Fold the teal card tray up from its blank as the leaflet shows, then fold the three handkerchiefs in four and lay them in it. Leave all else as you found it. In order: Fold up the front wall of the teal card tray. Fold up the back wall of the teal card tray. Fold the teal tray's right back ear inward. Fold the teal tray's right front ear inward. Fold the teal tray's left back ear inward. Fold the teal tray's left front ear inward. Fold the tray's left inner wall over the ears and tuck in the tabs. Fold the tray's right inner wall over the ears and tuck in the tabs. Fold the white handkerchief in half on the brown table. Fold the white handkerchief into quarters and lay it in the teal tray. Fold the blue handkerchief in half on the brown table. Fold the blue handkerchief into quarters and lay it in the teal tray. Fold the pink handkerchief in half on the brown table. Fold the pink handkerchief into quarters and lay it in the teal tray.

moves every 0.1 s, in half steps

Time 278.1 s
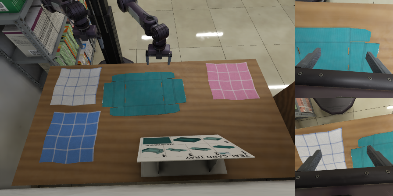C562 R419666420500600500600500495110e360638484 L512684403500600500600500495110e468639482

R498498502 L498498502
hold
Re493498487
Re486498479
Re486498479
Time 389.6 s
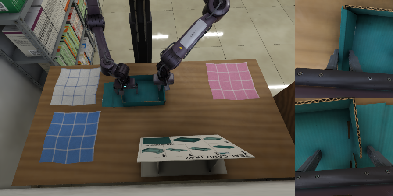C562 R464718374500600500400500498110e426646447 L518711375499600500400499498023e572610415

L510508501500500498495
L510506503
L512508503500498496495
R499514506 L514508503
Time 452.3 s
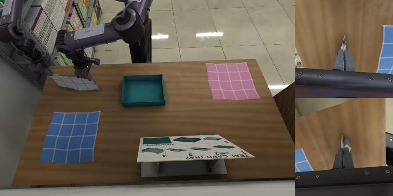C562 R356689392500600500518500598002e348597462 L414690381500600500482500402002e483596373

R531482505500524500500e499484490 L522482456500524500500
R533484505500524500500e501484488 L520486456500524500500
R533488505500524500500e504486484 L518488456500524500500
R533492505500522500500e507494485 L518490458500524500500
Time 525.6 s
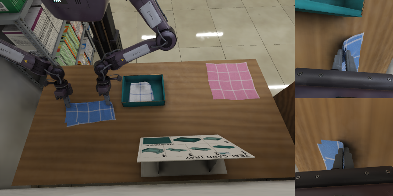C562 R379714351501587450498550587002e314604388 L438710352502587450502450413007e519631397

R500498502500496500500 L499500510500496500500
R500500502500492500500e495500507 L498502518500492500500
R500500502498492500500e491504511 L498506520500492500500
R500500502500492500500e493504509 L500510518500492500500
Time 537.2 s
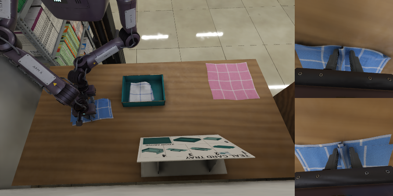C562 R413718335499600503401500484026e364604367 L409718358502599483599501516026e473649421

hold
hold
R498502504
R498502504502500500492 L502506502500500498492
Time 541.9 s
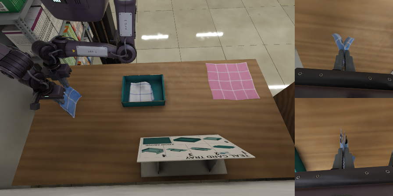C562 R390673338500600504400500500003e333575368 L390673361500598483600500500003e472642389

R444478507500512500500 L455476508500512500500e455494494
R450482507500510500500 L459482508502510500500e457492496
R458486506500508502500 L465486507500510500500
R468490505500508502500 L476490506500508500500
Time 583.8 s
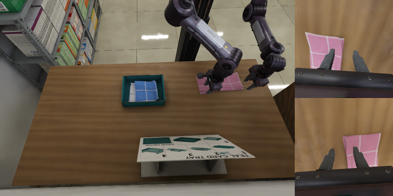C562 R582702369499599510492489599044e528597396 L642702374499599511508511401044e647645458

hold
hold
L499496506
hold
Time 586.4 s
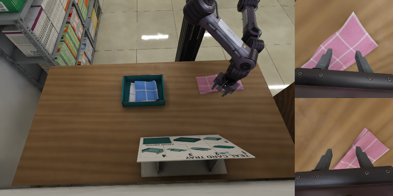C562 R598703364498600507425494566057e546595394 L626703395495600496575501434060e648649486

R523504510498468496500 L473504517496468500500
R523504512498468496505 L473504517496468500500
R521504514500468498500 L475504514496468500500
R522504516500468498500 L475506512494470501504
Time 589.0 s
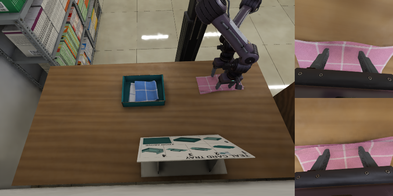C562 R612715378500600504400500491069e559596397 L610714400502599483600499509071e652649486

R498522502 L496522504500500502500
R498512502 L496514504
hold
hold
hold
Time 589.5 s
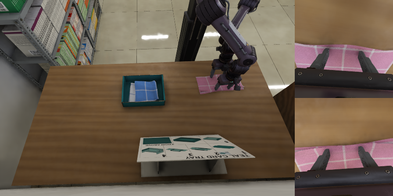C562 R612717378500600503400500491069e560599398 L610717401501599483600500509071e649649487

hold
R498502502 L500500500
L500502500
L500504500
R500500502 L500504500
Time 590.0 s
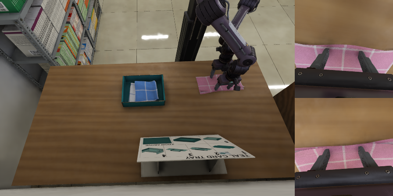C562 R612718378500600503400500492069e560599399 L610718400501599483600500509071e649649487

R500502502 L500504502498500500497
R498502502500500500490 L500504502498500500490
R498502502500500500490
R498502500500500500490
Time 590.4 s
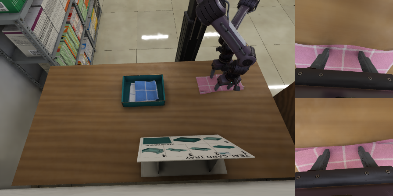C562 R612718378500600503400500492069e560600399 L610718400501598482600500509064e649649487

hold
R500502502 L500506502
hold
R500504502500500500490 L500504502500500500490
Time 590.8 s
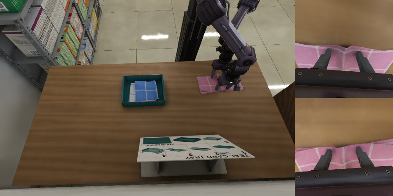C562 R612718378500600503400500491059e560600399 L610718400501598482600500509061e649649487

hold
R498504502500500500503
hold
R498502502500500500493 L500506502500500500490
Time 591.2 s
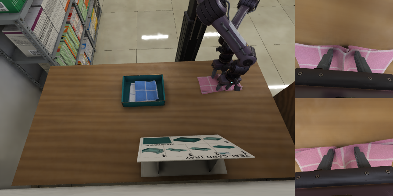C562 R612718378500600503400500491051e561600399 L610718400501598482600500509044e649649487

L500506502502500500490
R498504502500500500490
L500504504500500500500
R496504504500500500490 L500504504500500500491
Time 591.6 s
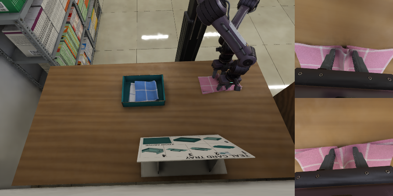C562 R612718378500600503400500491036e561600399 L610718400501598483600500509041e649649487

R496504502500500500490
L500506502
hold
R498502502502500500491 L500506504500500500491
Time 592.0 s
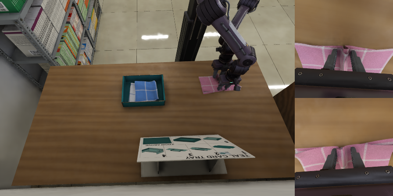C562 R612718378500600503400500491026e560600399 L610718400501598483600500509026e649649487

hold
R498504502500500500500
hold
R498504504500500500490 L500506504500500500490
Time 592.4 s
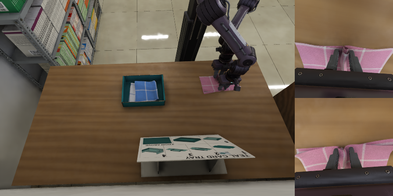C562 R612718378500600503400500491017e561600399 L609718400501598482600500509017e649649487

R498504502500500500490 L500506504500500500490
L500506502500500500503
R498504502500500500503
R498504502500500500494 L500506504502500500492
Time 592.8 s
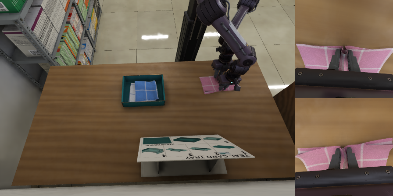C562 R612718378500600503400500491015e561600399 L609718400501598482600501509018e649649487

L502506504502500500491
R498502502500500500494
hold
R496504502
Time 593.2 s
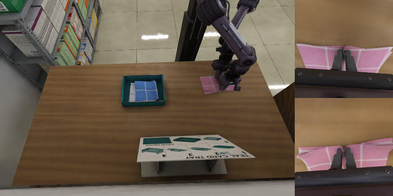C562 R612718378500600503400500491009e561600399 L609718400501598483600501509008e649649487

L500508504
R496504502500500500495 L500508504500500498495
hold
L502506504
hold
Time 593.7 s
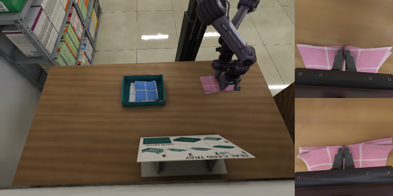C562 R612718378500600503400500491004e560600399 L609718400501598482600500509003e649649487

R498502502
L502508504
R498504502
hold
L502506504
hold
hold
L502508504
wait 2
Le504500500
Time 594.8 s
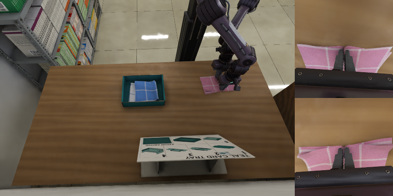C562 R612718378500600503400500491004e561600399 L609718400501598482600500509003e649649487

Le518500496
Le528500493
Le529500491
Le527500491
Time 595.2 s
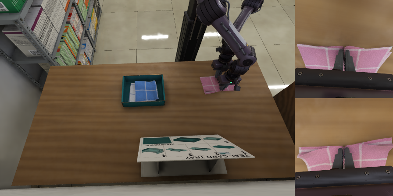C562 R612718378500600503400500491004e561600399 L609718400502598482600500509003e655649485

Le525498490
R498498502502500500500 L502502504e523498490
R496480502 L502486504e518498494
R496462500 L502466504e510498499
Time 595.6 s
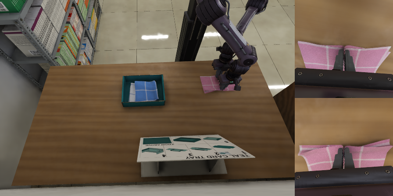C562 R612716378500600504400500491003e560599398 L610716400501598483600500509003e660649483

R498446500 L500448504e506498499
R498442504 L500442504
R498440504 L500442502
R498442502 L498444502
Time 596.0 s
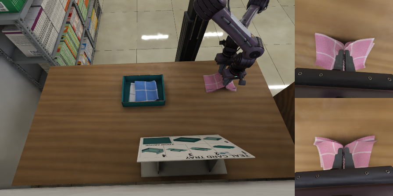C562 R612703378500600503400500491003e555590395 L610703401501598483600500509003e662649484

R498444500 L498444502
R498446500 L500446502
R500448502 L500448500
R502450504 L502448502
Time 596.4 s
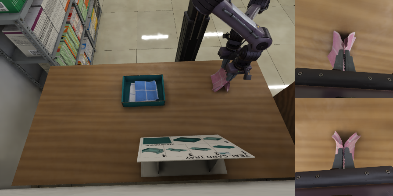C562 R612691378500600503400500491003e551583393 L610691400501598483600500509003e662648483

R506450503 L506450503
R510454503 L510454503
R515456505 L514458503
R518458504 L518460504
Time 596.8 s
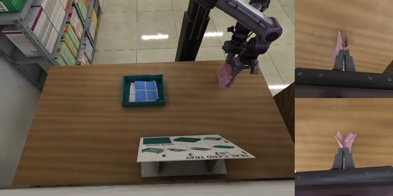C562 R614681378500600504400500491003e551577392 L613681401501598483600500509003e662648482

R520462504 L521462506
R523466506 L523466506
R525468506 L524468504
R527470506 L524472504
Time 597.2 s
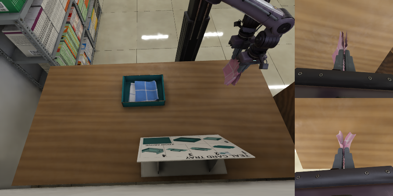C562 R619674379500600504400500491003e554574393 L618675401501598483600500509003e663648484

R523476506 L524476504
R522478504 L523478506
R520482504 L518482504
R515486505 L515486505
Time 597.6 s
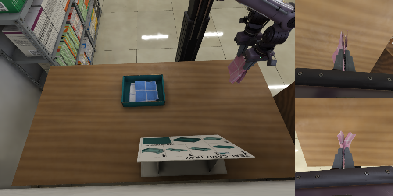C562 R625669379500600504400500491003e558572394 L623670402501598483600500509003e663648486

R508490503 L510490503
R506494501e510492503 L506494501
R502496502
L500498502
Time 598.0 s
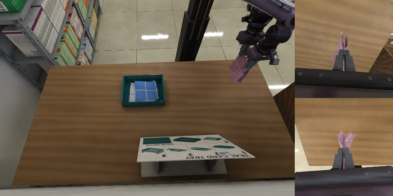C562 R626668380500600504400500491003e560570395 L625669402501598483600500509003e662649486

R498498502
hold
hold
hold
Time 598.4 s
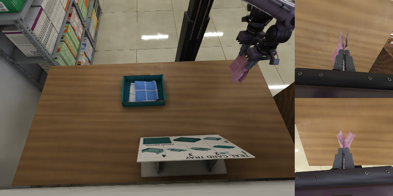C562 R626668380500600504400500491003e560570395 L625669402502598483600500509003e662649486

hold
hold
R496498502 L496500502
hold
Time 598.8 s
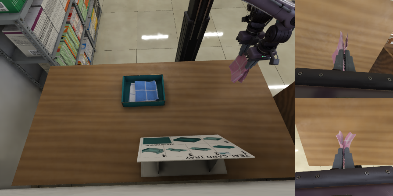C562 R626668380500600504400500491003e560570394 L625669402502598483600500509003e662649486

hold
hold
hold
hold
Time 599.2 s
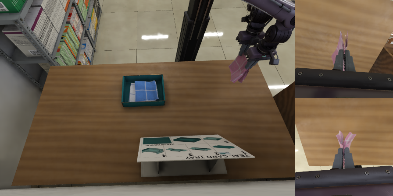C562 R626668380500600504400500491003e560570394 L625669402502598483600500509003e663649486

B500496500
B500489499
B501480498
B501472497
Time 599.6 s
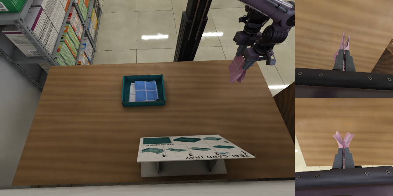C562 R621668379499600503400500491003e555570394 L619669401501598483600500508003e658649485

B501464497
B501457496
B501450496
B501445495
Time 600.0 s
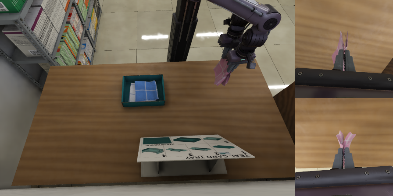C562 R599668375500600504400500493003e535570391 L597669397501598483600500507003e640649481

B501442495
B501439494
B502436494
B502434494
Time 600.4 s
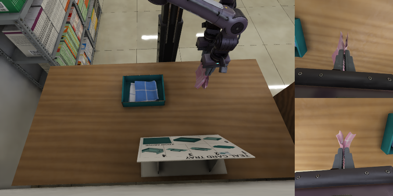C562 R569668370500600504400500494003e507570388 L568669393501598483600500505003e612649476

B501435494
B501436494
B501438494
B501441495
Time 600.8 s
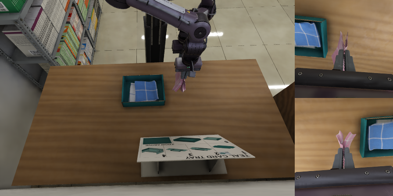C562 R538668366500600504400500496003e477570385 L538669389501598483600500504003e584649471

B501445495
B501451495
B501457496
B501464497
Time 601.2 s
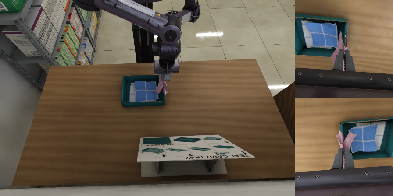C562 R515668363500600504400500497003e453570383 L515669386501598483600500502003e561649468

B501471498
B501479498
B501488499
hold
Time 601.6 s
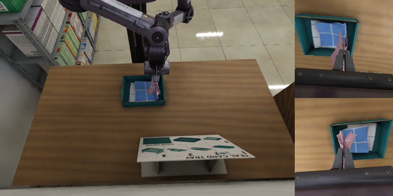C562 R507668362500600504400500498003e443570382 L507669385501598483600500502003e552649466

hold
hold
hold
hold
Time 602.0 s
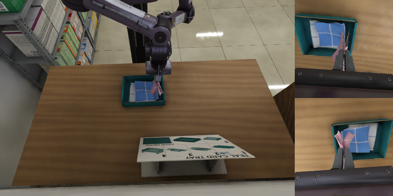C562 R509668363500600504400500498003e443570382 L509669385500598483600500502003e552649466

hold
hold
hold
L500498502
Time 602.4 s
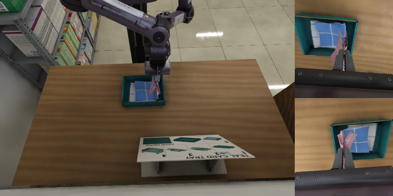C562 R508668362500600504400500498003e443570382 L508669385500598483600500502003e552649466

hold
hold
hold
hold
